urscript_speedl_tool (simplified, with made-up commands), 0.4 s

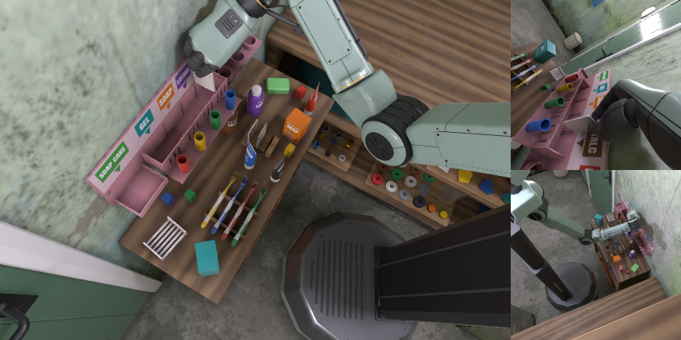R -68 608 465, -42 89 18, -57 -11 -82, 0, tips 20 46 148, 23 64 150, 8 53 76, -14 51 67. Camera 1654, 7 93 37, 100 -7 0

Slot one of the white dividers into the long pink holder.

speedl(in_tool([-0.005, -0.001, 0.008, -0.13, -0.01, 0.12]), a=5)
rq_move(255)
set_thumb([0.000, 0.000, 0.000])
set_index([0.000, 0.000, 0.000])
set_middle([0.000, 0.000, 0.000])
set_ring([0.000, 0.000, 0.000])
